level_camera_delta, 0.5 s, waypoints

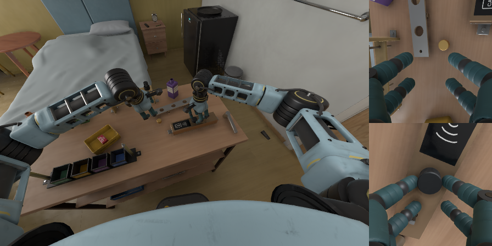R 66 511 393, 0 100 0, -65 0 76, 26, tips 19 -21 131, 19 21 131, -19 21 131, -19 -20 131. L -157 418 373, 7 90 43, 33 38 -86, 41, tips 19 28 131, 19 -28 131, -19 -28 131, -19 28 131. Base. Camera 568, 0 82 57, 100 0 0

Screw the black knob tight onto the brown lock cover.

R505501488500584500482t500513496i500483494m500483495r500518494 L500500500500500500501t500500499i500500500m500500500r500500500 B500500500
